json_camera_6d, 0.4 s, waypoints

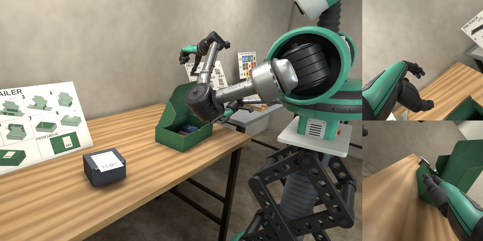R 200 51 1311, -39 92 4, -62 -23 -75, 29, tips 55 104 74, 27 143 97, 5 153 102, -17 146 96, -39 122 86. L 31 -255 1150, -33 70 64, 53 70 -49, 66, tips 15 -7 125, 24 -88 126, 7 -88 126, -10 -40 66, -21 -39 60. Base. Camera 1308, 6 -93 -36
{"right": {"position": [0.200, 0.051, 1.311], "rotation": [0.685, 0.316, -0.657, -0.616, -0.231, -0.753], "gripper": 0.029, "thumb": [0.055, 0.104, 0.074], "index": [0.027, 0.143, 0.097], "middle": [0.005, 0.153, 0.102], "ring": [-0.017, 0.146, 0.096], "little": [-0.039, 0.122, 0.086]}, "left": {"position": [0.031, -0.255, 1.150], "rotation": [0.785, -0.178, 0.593, 0.526, 0.697, -0.488], "gripper": 0.066, "thumb": [0.015, -0.007, 0.125], "index": [0.024, -0.088, 0.126], "middle": [0.007, -0.088, 0.126], "ring": [-0.010, -0.040, 0.066], "little": [-0.021, -0.039, 0.060]}, "base": [0.000, 0.000, 0.000]}

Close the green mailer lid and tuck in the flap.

{"right": {"position": [0.201, 0.056, 1.313], "rotation": [0.684, 0.306, -0.663, -0.628, -0.216, -0.748], "gripper": 0.028, "thumb": [0.056, 0.104, 0.074], "index": [0.026, 0.143, 0.097], "middle": [0.005, 0.153, 0.102], "ring": [-0.017, 0.139, 0.104], "little": [-0.039, 0.123, 0.086]}, "left": {"position": [0.018, -0.218, 1.165], "rotation": [0.786, -0.181, 0.591, 0.533, 0.681, -0.501], "gripper": 0.070, "thumb": [0.015, -0.004, 0.125], "index": [0.024, -0.089, 0.126], "middle": [0.007, -0.089, 0.125], "ring": [-0.010, -0.039, 0.065], "little": [-0.021, -0.039, 0.060]}, "base": [0.000, 0.000, 0.000]}
